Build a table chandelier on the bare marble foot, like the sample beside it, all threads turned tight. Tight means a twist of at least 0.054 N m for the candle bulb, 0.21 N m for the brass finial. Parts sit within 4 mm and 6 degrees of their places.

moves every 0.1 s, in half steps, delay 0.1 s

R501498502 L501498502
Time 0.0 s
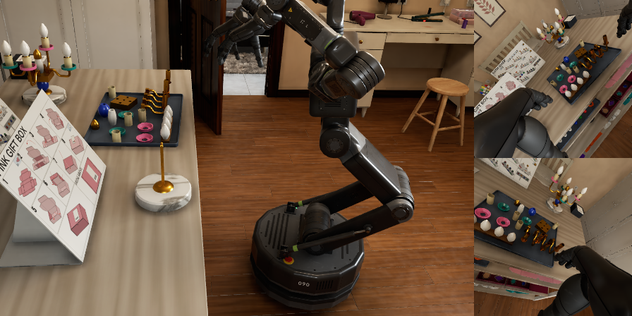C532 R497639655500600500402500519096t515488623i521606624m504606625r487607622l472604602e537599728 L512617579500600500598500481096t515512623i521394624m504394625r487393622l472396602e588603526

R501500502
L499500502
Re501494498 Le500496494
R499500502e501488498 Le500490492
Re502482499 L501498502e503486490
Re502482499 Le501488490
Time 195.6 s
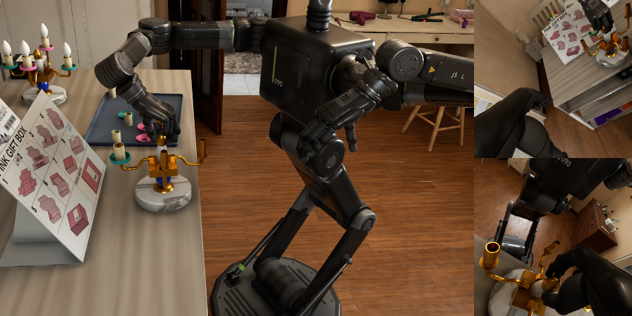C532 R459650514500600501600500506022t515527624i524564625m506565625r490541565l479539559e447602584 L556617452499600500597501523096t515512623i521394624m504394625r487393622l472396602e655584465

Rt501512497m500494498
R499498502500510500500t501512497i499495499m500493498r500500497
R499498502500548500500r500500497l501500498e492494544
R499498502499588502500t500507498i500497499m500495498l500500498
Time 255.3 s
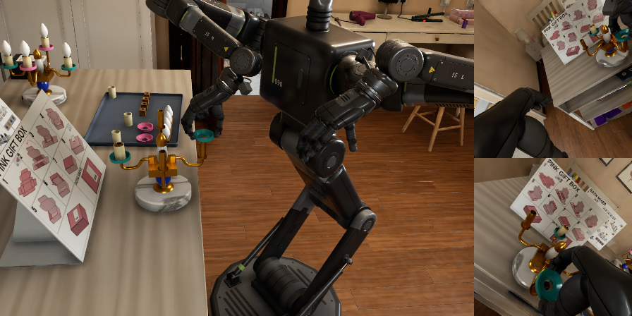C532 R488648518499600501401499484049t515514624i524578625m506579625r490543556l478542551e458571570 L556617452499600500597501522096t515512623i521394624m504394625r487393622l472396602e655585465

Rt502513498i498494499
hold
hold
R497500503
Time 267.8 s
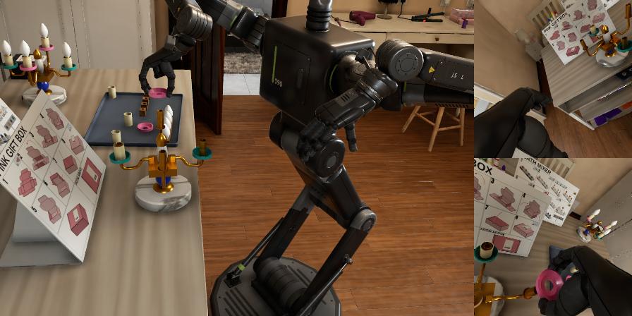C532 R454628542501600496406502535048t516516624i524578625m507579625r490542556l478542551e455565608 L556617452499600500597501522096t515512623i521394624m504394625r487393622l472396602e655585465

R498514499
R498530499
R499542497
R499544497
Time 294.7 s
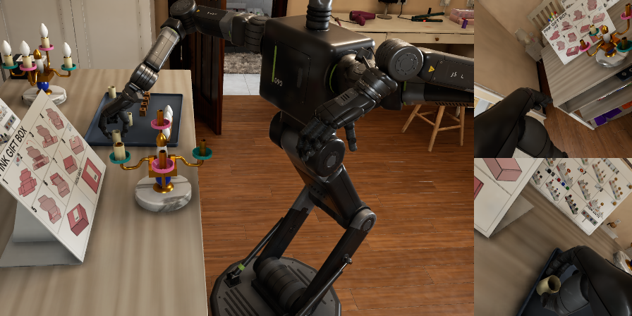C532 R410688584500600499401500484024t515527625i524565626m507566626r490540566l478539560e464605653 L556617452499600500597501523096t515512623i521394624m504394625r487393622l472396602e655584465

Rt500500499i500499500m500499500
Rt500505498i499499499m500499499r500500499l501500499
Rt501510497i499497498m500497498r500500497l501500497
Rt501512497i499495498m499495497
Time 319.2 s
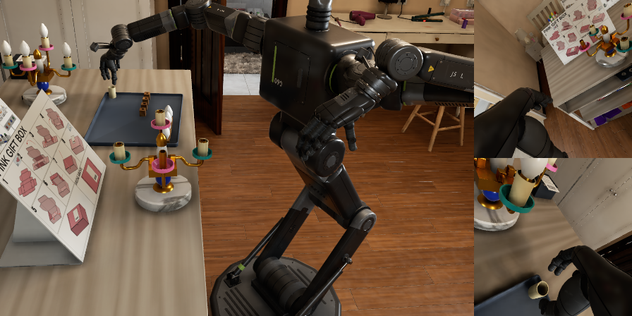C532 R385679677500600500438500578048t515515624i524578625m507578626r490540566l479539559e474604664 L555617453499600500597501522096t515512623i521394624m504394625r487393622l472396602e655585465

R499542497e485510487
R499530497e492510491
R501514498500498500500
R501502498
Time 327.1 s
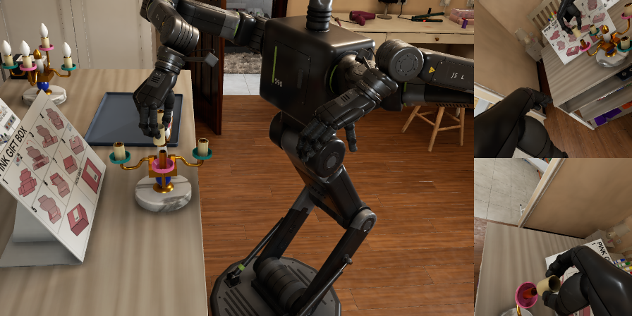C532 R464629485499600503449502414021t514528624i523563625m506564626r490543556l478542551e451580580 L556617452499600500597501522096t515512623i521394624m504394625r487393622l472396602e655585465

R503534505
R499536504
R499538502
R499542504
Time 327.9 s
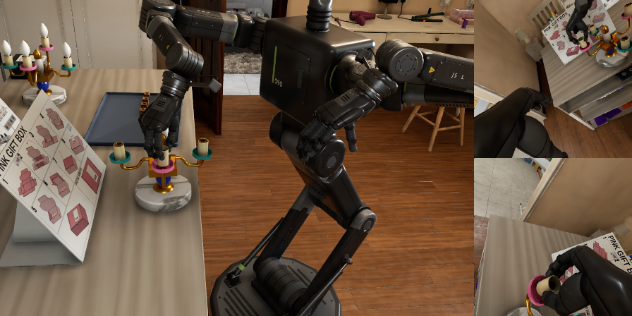C532 R465645486498600502449501414021t514528624i523563625m506564626r490543556l478542551e449588580 L556617452499600500597501522096t515512623i521394624m504394625r487393622l472396602e655585465

hold
hold
hold
Rt501508498i500497499m500495498
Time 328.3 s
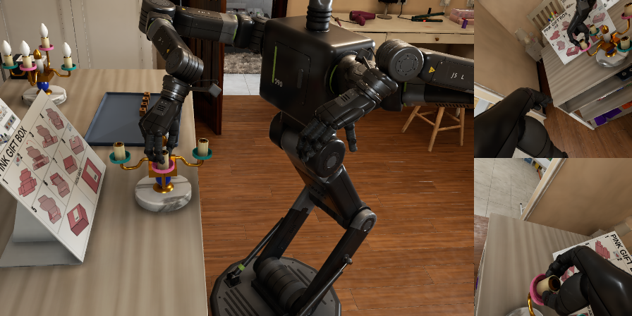C532 R465646486498600502449501414021t514528624i523563625m506564626r490543556l478542551e449587580 L556617452499600500597501523096t515512623i521394624m504394625r487393622l472396602e655585465

Rt500503500i500499500m500498500
Rt500499500i500501500m500501500
Rt500499500i500502500m500501500
Rt500498500i500502500m500502500
Rt500498500i500503500m500502500
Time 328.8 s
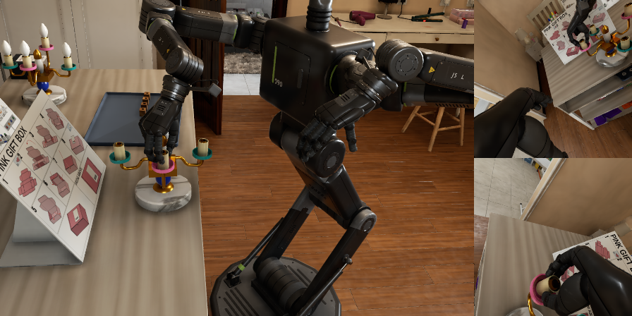C532 R465646486498600502449501414025t514526624i524565625m507566626r490543556l478542551e449587580 L556617452499600500597501522096t515512623i521394624m504394625r487393622l472396602e655585465

Rt500494500i500507500m500507500r500499501l500499501
Rt500489500i500512500m500511499r500500503
Rt500489500i500513500m500512499r500499504l500499504
R497498501r500497505l501497505
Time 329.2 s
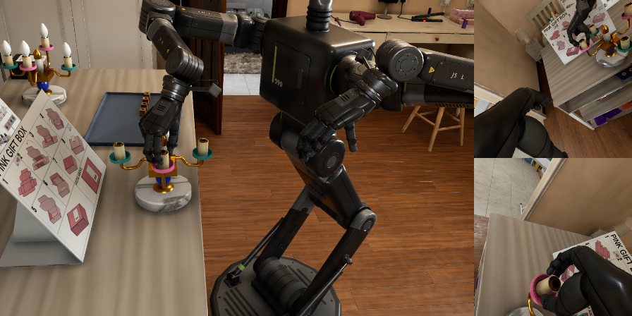C532 R465646486498600502449501414042t514518624i524574626m507575625r490543558l478541552e449587580 L556617452499600500597501522096t515512623i521394624m504394625r487393622l472396602e655585465

Rt501497500r500498506l501498506
Ri500501500
Rr500501503l500500503
Rr500500502
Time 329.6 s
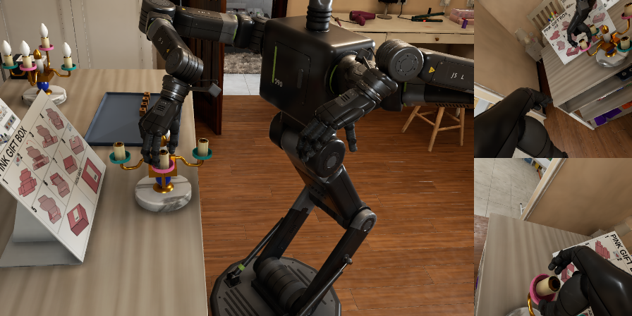C532 R465646486498600502449501414053t515513624i524580625m507580625r490541564l479539558e449587580 L556617452499600500597501522096t515512623i521394624m504394625r487393622l472396602e655585465

hold
R499488502
R499474504
R496458505500498500500
R490450511500496500500
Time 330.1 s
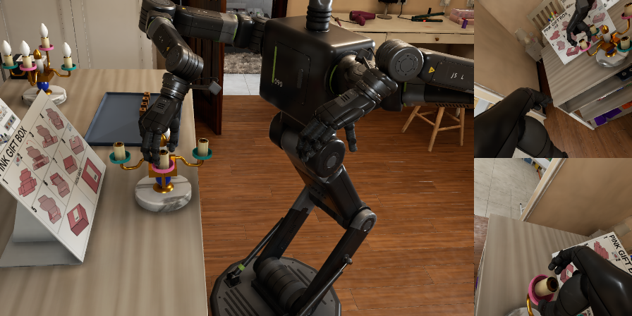C532 R465643486498600502449501414053t515513624i524580625m507580625r490540566l478539559e449586580 L556617452499600500597501522096t515512623i521394624m504394625r487393622l472396602e655585465

R468450534498486499500
R446460560498476499500e486492586
R431478582499468497500
R430494591501464498500
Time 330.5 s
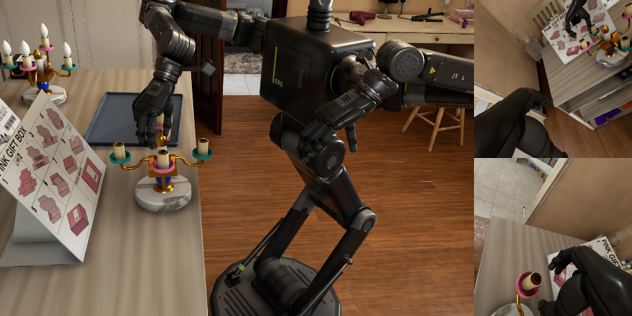C532 R458634493498600501459500409053t515513624i524580625m507580625r490540566l478539559e447584595 L556617452499600500597501523096t515512623i521394624m504394625r487393622l472396602e655585465

R435508594501462498500
R441514596500460500500
R448518599500460500500
R454524601500460500500e515536595
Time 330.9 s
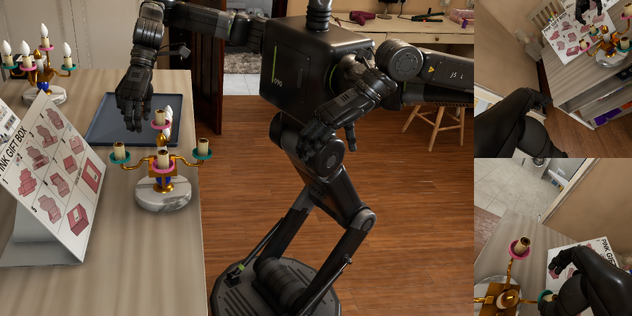C532 R445636512498600500484500401053t515513624i524580625m507580625r490540566l478539559e447592617 L555617452499600500597501522096t515512623i521394624m504394625r487393622l472396602e655585465

R462526601500460500500e520530587
R470528602500460500500
R479532602501460498500
R485534602501458498500
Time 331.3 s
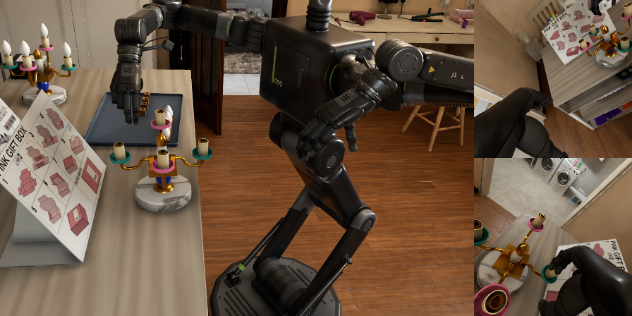C532 R439641532498600500511500401053t515513624i524580625m507580625r490540566l478539559e452598633 L556617452499600500597501523096t515512623i521394624m504394625r487393622l472396602e655585465

R493538603501458498500
R500538603500460500500
R508542604502462501500
R515544602502462501500
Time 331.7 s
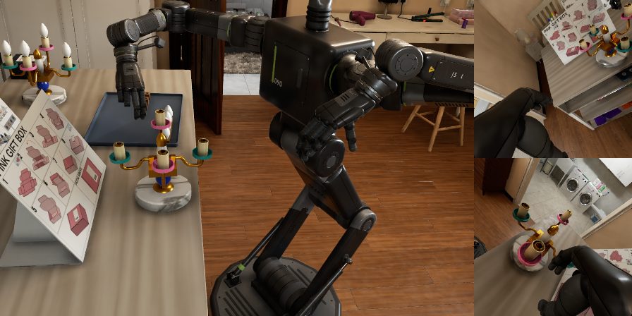C532 R438649553499600499538499407053t515513624i524580625m507580625r490540566l478539559e458604646 L555617452499600500597501523096t515512623i521394624m504394625r487393622l472396602e655585465

R522546598503462499500
R527548595501464498500
R532552593501466498500
R536556590501468498500
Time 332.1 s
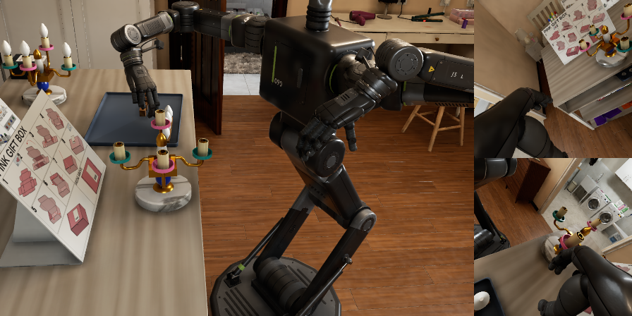C532 R443658573500600499560500420053t515513624i524580625m507580625r490540566l478539559e467606657 L556617452499600500597501522096t515512623i521394624m504394625r487393622l472396602e655585465

R534560581503470499500
R530560567502476501500
R522554543502484501500
R513544523500490500500
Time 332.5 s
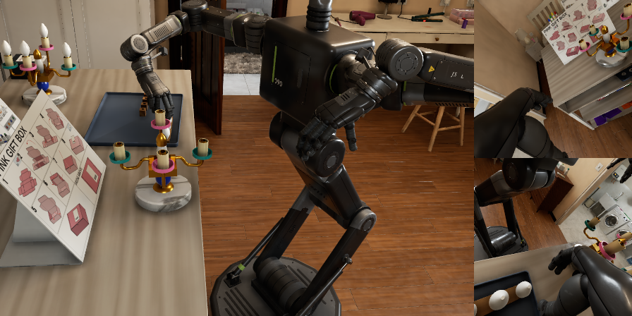C532 R450670588500600500574500432053t515513624i524580625m507580625r490540566l478539559e473606663 L556617452499600500597501522096t515512623i521394624m504394625r487393622l472396602e655585465

R504526508
R499510502
hold
hold
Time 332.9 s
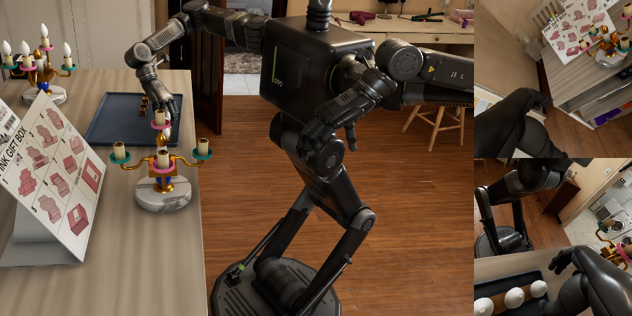C532 R451675591500600500576500435053t515513624i524580625m507580625r490540566l478539559e473606663 L555617452499600500597501522096t515512623i521394624m504394625r487393622l472396602e655585465

hold
hold
R499498496
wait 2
R499500497
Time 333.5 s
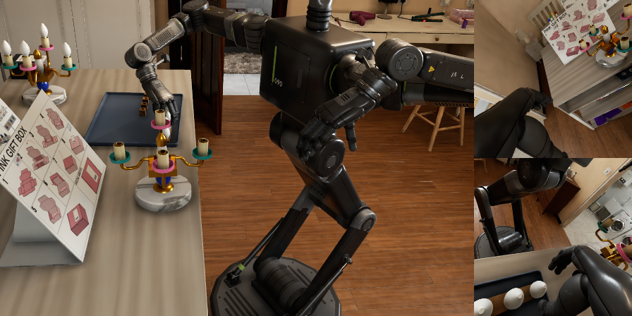C532 R451675590500600500576500434053t515513624i524580625m507580625r490540566l478539559e473606663 L556617452499600500597501523096t515512623i521394624m504394625r487393622l472396602e655585465

hold
hold
R498516499503500499500
R499534502
R499550502
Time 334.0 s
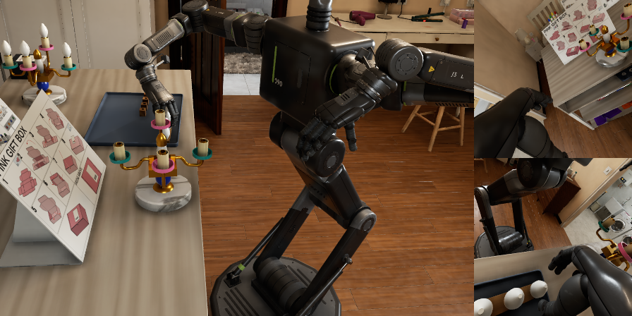C532 R451678590500600501576500435053t515513624i524580625m507580625r490540566l478539559e472607662 L556617452499600500597501523096t515512623i521394624m504394625r487393622l472396602e655585465

R497552501
R498542499e489504490
R498530499
R499514497
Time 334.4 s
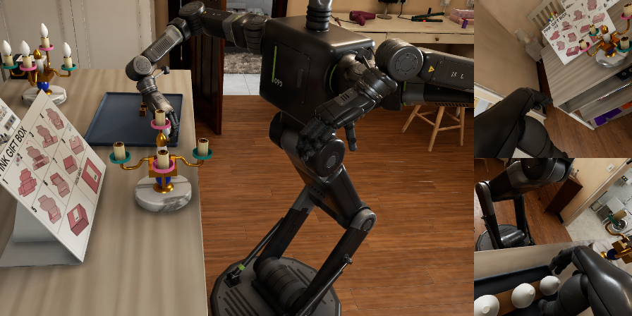C532 R451686591500600501576500435053t515513624i524580625m507580625r490540566l478539559e470608660 L555617452499600500597501522096t515512623i521394624m504394625r487393622l472396602e655585465

hold
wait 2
R498500499t500503500i500497500m500497500
Rt500509500i500491500m500492500
Rt500512500i500488500m500488500
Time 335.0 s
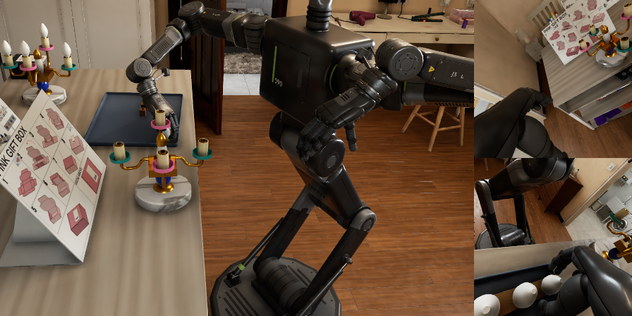C532 R451687591500600501576500435050t515514624i524579625m507579625r490540566l478539559e470608660 L556617452499600500597501522096t515512623i521394624m504394625r487393622l472396602e655585465

Rt500511500i500488500m500488500
Rt500510500i500494500m500493500
Rt500503500i500495500m500495500
Rt500501499i500498499m500499499
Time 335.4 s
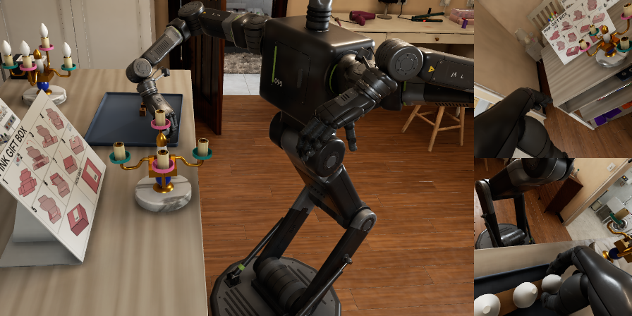C532 R451687591500600501576500435027t515525625i524567626m507568626r490540566l478539559e470608660 L556617452499600500597501522096t515512623i521394624m504394625r487393622l472396602e655585465

Rt500506498i499496499m500496499r500500498l501500499
Rt501512497i499495498m499495498r500500497l501500497
Rt501513497
R498496499t501513497i499493499m500494498r500500497l501500497
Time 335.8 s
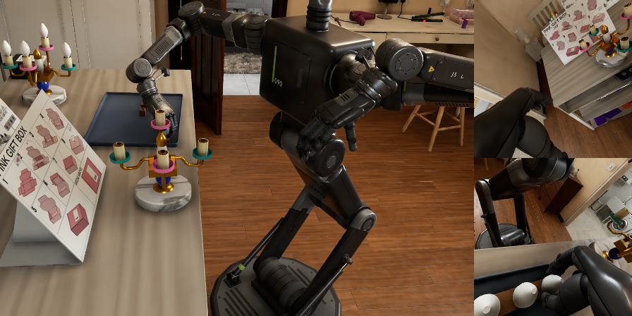C532 R451687591500600501576500434026t515526624i524566625m506567625r490540564l479539557e470608660 L556617452499600500597501523096t515512623i521394624m504394625r487393622l472396602e655585465

R499484497r500500497l501501497
R499468497
R499452497r500500497l500500498
R498438493l500500498
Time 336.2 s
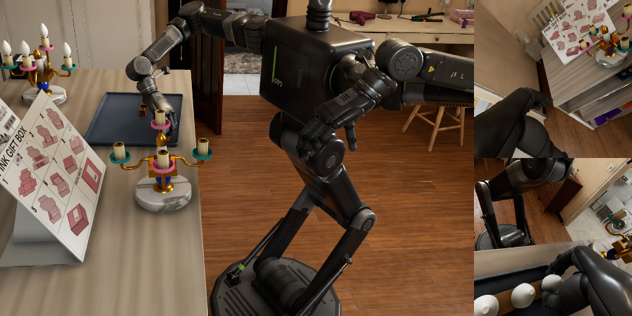C532 R451683591500600501576500435025t515526624i524565626m507567625r491540560l479540554e471607661 L556617452499600500597501522096t515512623i521394624m504394625r487393622l472396602e655585465

R495422484r499501497
R490406472
R487400458501502498500l500501499
R485404444
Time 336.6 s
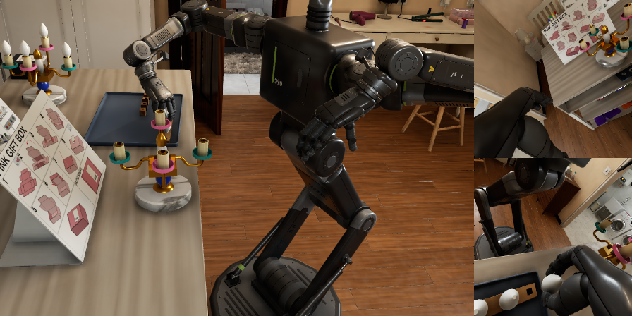C532 R450667587500600500575500434025t515526624i524565626m507567625r490541558l479540552e471605661 L556617452499600500597501522096t515512623i521394624m504394625r487393622l472396602e655585465

R483412431r500501499l500501499
R480420422e449482445
R476430414e447482436
R475436410501502498500r500501499l500501499e446480427
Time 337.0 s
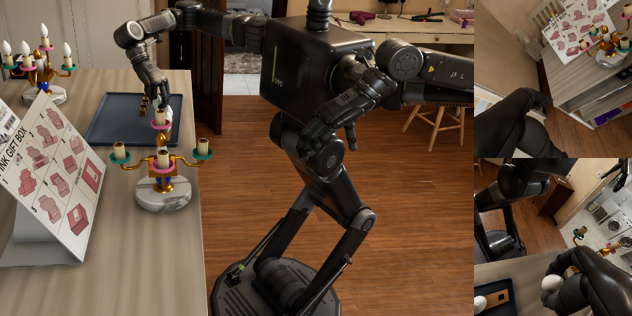C532 R447650573501600501575500434025t515526624i524565626m507567625r490542557l478541551e461603651 L555617452499600500597501522096t515512623i521394624m504394625r487393622l472396602e655585465

R475444405
R473450403
R473458398498502499500
R473466396
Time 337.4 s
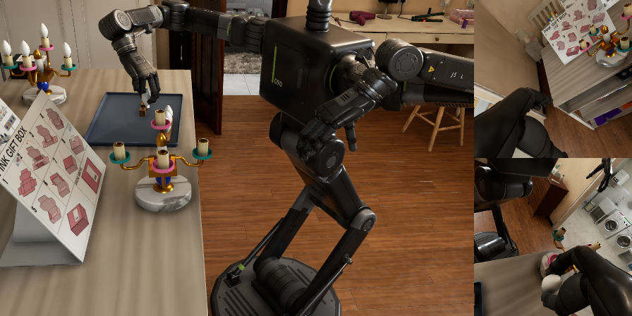C532 R442639555502600501574499433025t515526624i524565626m507567625r490542556l478542551e452600633 L556617452499600500597501523096t515512623i521394624m504394625r487393622l472396602e655585465

R472472394
R472476394500502500500
R470482393e480486390
R472490394500502500500e488486391
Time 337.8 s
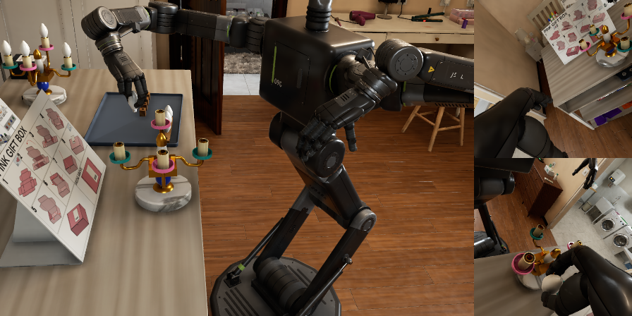C532 R437634533503600501574499432025t515526624i524565626m507567625r490542556l478542550e446597612 L555617452499600500597501523096t515512623i521394624m504394625r487393622l472396602e655585465

R472500400e495492393
R475508410498502499500e501500401
R480518434e502506423
R487522458e503504453
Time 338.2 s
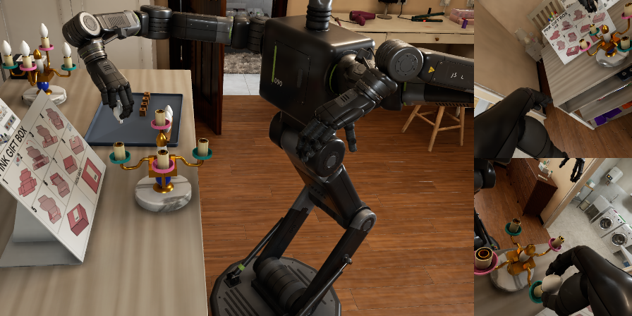C532 R432634514504600501573498431025t515526624i524565626m507567625r490542556l478542550e446597592 L555617452500600500597500523096t515512623i521394624m504394625r487393622l472396602e655585465

R493516483e502502480
Re500500494
hold
hold
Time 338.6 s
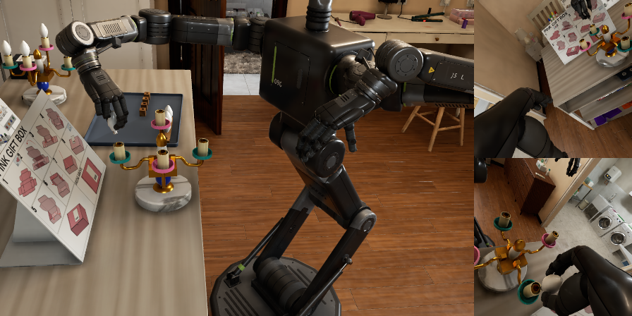C532 R430637510503600500573498431025t515526624i524565626m507567625r490542556l478542550e446597590 L555617452499600500597501522096t515512623i521394624m504394625r487393622l472396602e655585465

hold
R499500502
hold
R500500506
R500500506
